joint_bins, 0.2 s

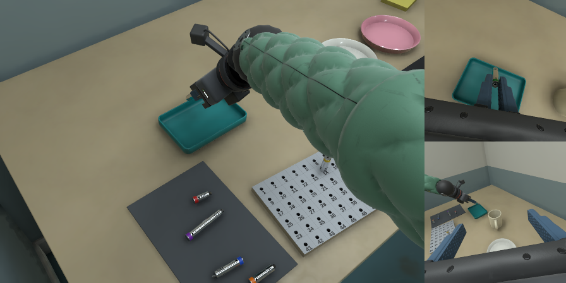R joints 69 49 -41 128 -113 57 22, 706 -95 327, 64 71 -29, 76 -64 9, 110. L joints -43 136 28 106 -103 34 67, 885 367 97, 64 -2 -77, 1 -100 3, 12. Torso joints 468. Camera 497 758 627, 42 -46 -78, -73 -68 1

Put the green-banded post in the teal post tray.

128 128 128 128 128 128 128 255 124 130 127 126 125 126 126 0 128
